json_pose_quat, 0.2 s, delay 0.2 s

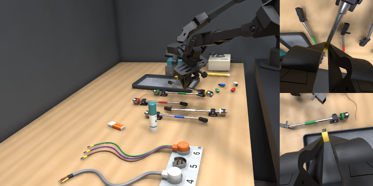R 517 -167 71, 14 49 -86, 99 -2 16, 11. L 458 -25 76, 31 -31 -90, 51 85 -12, 7. Camera 291 922 423, 33 -88 -36, -94 -32 -8
{"right": {"position": [0.517, -0.167, 0.071], "rotation": [0.125, -0.672, -0.690, -0.236], "gripper": 0.011}, "left": {"position": [0.458, -0.025, 0.076], "rotation": [0.195, 0.248, 0.942, -0.116], "gripper": 0.007}}

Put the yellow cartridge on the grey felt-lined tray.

{"right": {"position": [0.514, -0.185, 0.065], "rotation": [0.122, -0.748, -0.614, -0.221], "gripper": 0.006}, "left": {"position": [0.465, -0.042, 0.073], "rotation": [0.208, 0.124, 0.962, -0.127], "gripper": 0.002}}
